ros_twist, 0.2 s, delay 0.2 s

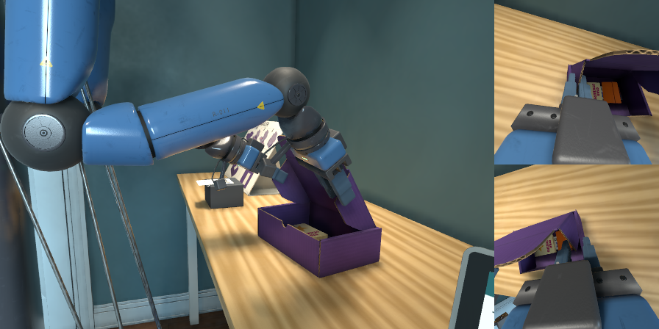R 469 -178 160, 60 14 -79, 5 -99 -14, 26. L 462 54 149, 86 -4 -50, -3 -100 3, 8. Base. Camera 97 -676 309, 35 92 -16, 93 -36 0

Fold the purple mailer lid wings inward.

right_twist: {linear: {x: 0.108, y: 0.019, z: -0.028}, angular: {x: 0.32, y: 0.90, z: 0.21}}
right_gripper: {position: 0.012}
left_twist: {linear: {x: -0.022, y: -0.004, z: -0.053}, angular: {x: -0.02, y: -0.45, z: 0.03}}
left_gripper: {position: 0.000}
cmd_vel: {linear: {x: 0.000, y: 0.000}, angular: {z: 0.00}}
